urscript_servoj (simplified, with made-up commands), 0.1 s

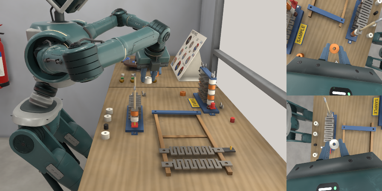R joints 106 62 -92 112 -54 80 -54, 382 -172 202, -12 48 -87, 97 26 1, 28. L joints 115 50 -113 112 -61 55 -33, 432 111 149, 5 -50 -87, -100 -9 0, 28. Torso joints 312. Base. Camera 338 -1173 490, 3 94 -34, 100 -2 1
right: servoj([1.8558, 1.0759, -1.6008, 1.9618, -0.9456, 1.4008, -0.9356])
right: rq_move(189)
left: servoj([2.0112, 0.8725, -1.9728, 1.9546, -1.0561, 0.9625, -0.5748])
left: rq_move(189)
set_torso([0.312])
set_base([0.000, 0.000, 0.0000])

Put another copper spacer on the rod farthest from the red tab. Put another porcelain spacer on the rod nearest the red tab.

right: servoj([1.8734, 1.2111, -1.5766, 2.0352, -0.9162, 1.4711, -0.9661])
right: rq_move(254)
left: servoj([2.0659, 0.8299, -1.9358, 2.0545, -1.0489, 0.9517, -0.4519])
left: rq_move(255)
